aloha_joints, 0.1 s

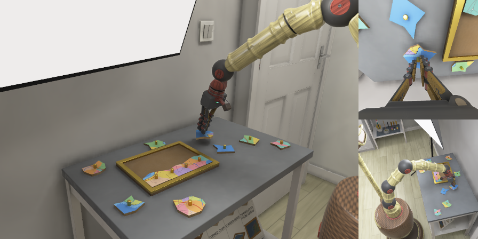R joints 2 15 26 87 -12 34 28, 710 -56 72, 31 -13 -94, 36 93 -1, 10. Torso joints 118. Base. Camera 188 941 529, 51 -78 -35, -83 -55 1
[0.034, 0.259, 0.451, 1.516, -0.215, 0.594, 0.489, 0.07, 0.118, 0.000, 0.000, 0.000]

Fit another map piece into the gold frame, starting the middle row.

[-0.042, 0.268, 0.440, 1.502, -0.172, 0.604, 0.411, 0.05, 0.118, 0.000, 0.000, 0.000]
